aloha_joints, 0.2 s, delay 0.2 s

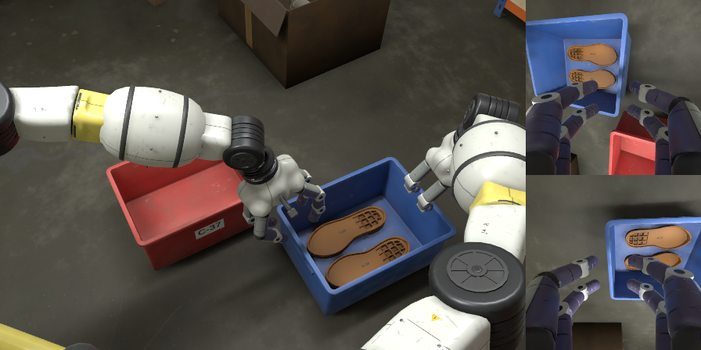R joints 109 36 -112 40 -68 67 45, 1045 -626 267, 16 8 -98, -70 71 -5, 63, tips 29 -44 234, 29 44 235, -29 44 235, -29 -44 235. L joints 111 -12 -111 59 100 -54 29, 841 -291 264, 17 -28 -95, -72 62 -31, 66, tips 29 46 234, 29 -45 235, -29 -45 235, -29 46 235. Torso joints 97. Camera 184 -454 1340, 57 21 -80, 33 -95 -1
[1.940, -0.216, -1.943, 1.036, 1.737, -0.942, 0.511, 0.33, 0.029, 0.046, 0.234, 0.029, -0.045, 0.235, -0.029, -0.045, 0.235, -0.029, 0.046, 0.235, 1.910, 0.636, -1.963, 0.704, -1.184, 1.174, 0.794, 0.31, 0.029, -0.044, 0.234, 0.029, 0.044, 0.235, -0.029, 0.044, 0.235, -0.029, -0.044, 0.235, 0.097]

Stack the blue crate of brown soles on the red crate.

[1.914, -0.224, -1.949, 1.022, 1.706, -0.907, 0.489, 0.33, 0.029, 0.046, 0.234, 0.029, -0.046, 0.235, -0.029, -0.046, 0.235, -0.029, 0.046, 0.235, 1.872, 0.620, -1.958, 0.674, -1.199, 1.125, 0.775, 0.31, 0.030, -0.044, 0.235, 0.029, 0.044, 0.235, -0.029, 0.045, 0.235, -0.029, -0.045, 0.235, 0.097]
